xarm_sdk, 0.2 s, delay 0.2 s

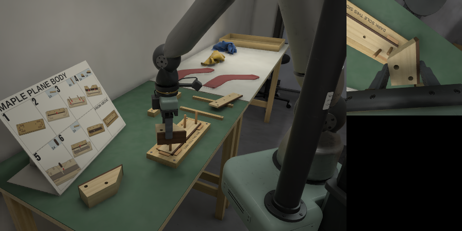R 278 318 939, 0 0 -100, -99 16 0, 57. Camera -396 527 1365, 83 -28 -47, -32 -95 1
arm.set_servo_cartesian([278.4, 318.4, 938.9, 179.8, -0.1, -99.2])
arm.set_gripper_position(444)

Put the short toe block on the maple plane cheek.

arm.set_servo_cartesian([309.8, 302.8, 951.0, 179.7, -0.1, -70.8])
arm.set_gripper_position(367)
